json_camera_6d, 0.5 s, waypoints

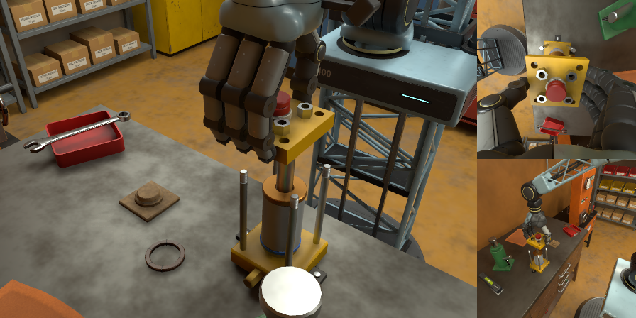R 43 -54 524, 2 82 58, -62 46 -64, 97, tips 0 -62 176, 30 59 178, 0 58 178, -30 58 178. Base. Camera 1398, 0 -81 -58
{"arm": {"position": [0.043, -0.054, 0.524], "rotation": [0.785, 0.347, -0.514, -0.620, 0.460, -0.636], "gripper": 0.097, "thumb": [0.000, -0.062, 0.176], "index": [0.030, 0.059, 0.178], "middle": [0.000, 0.058, 0.178], "ring": [-0.030, 0.058, 0.178]}, "base": [0.000, 0.000, 0.000]}

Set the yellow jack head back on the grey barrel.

{"arm": {"position": [0.025, -0.059, 0.537], "rotation": [0.784, 0.352, -0.511, -0.620, 0.461, -0.635], "gripper": 0.083, "thumb": [0.000, -0.022, 0.171], "index": [0.030, 0.036, 0.177], "middle": [0.000, 0.035, 0.177], "ring": [-0.030, 0.037, 0.177]}, "base": [0.000, 0.000, 0.000]}
